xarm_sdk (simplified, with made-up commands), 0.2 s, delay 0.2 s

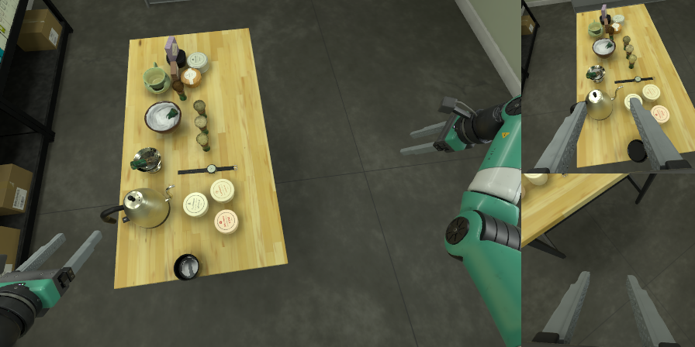R 364 -520 407, 36 14 -92, 48 -88 5, 49. L 456 263 507, 66 -26 -71, -37 -93 0, 58. Base. Head -26 69. Camera 250 -24 1005, 33 -16 -93, -44 -90 0
right.set_servo_cartesian([363.7, -519.5, 407.4, 176.6, -22.7, 29.8])
right.set_gripper_position(521)
left.set_servo_cartesian([455.8, 262.8, 507.3, -179.7, -45.1, -21.6])
left.set_gripper_position(616)
base.move(0.0, 0.0, 0.0)
head.move(-25.9, 68.7)

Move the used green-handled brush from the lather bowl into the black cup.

right.set_servo_cartesian([364.3, -519.3, 407.5, 176.6, -22.8, 29.8])
left.set_servo_cartesian([456.6, 262.9, 507.2, -179.6, -45.0, -21.7])
base.move(59.0, -56.7, 13.3)
head.move(-25.8, 68.7)
